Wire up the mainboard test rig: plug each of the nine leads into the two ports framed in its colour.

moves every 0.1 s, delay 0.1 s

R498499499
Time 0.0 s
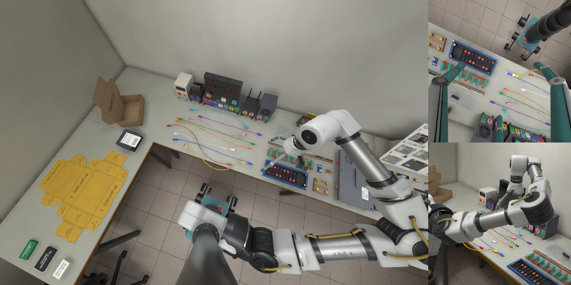C568 R577666297500600500409500542175t500404700i583548700m417548700e627609226

B499503503
B497512510
B494524520
B491535530
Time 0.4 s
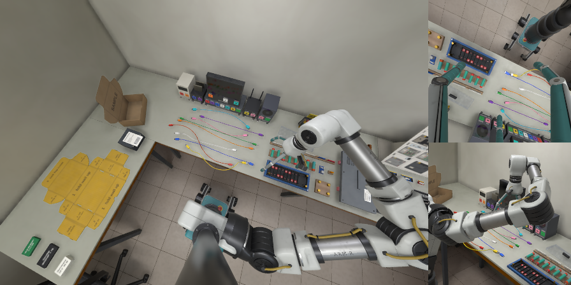C567 R574667298499600500409499542175t500404700i583548700m417548700e623609228

B488545539
B486552546
R496498501 B484557551
B482560554
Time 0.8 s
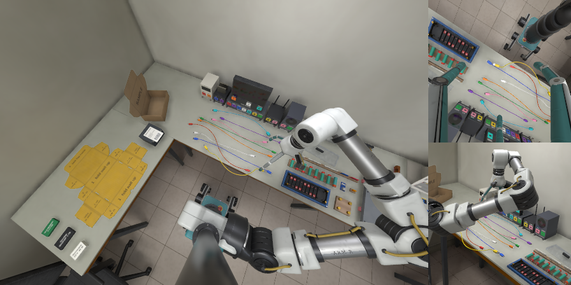C568 R574666298500600500409500542175t500404700i583548700m417548700e624608229

B482561555
B482559554
B483556551
B485551547
